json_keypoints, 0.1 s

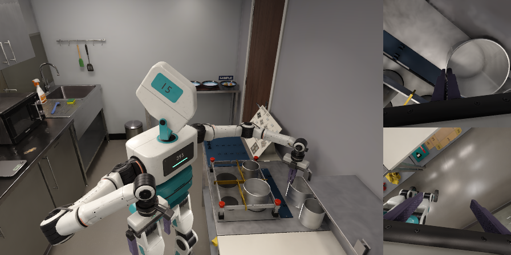R 330 -329 310, 0 0 -100, 0 -100 0, 128. L 509 558 103, -2 0 -100, 100 -2 -2, 3. Base. Camera 781 -631 1046, -58 66 -47, 75 66 -1
{"right": {"points": [330.4, -329.4, 430.3, 330.3, -255.3, 310.3, 330.3, -403.3, 310.3]}, "left": {"points": [511.6, 557.6, 222.6, 521.1, 557.5, 102.4, 497.7, 557.9, 102.9]}, "base": [0.0, 0.0, 0.000]}

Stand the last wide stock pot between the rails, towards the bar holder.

{"right": {"points": [329.5, -330.4, 430.3, 329.6, -256.3, 310.5, 329.5, -404.3, 310.2]}, "left": {"points": [503.8, 550.3, 255.6, 513.8, 550.1, 135.6, 493.7, 550.5, 135.7]}}
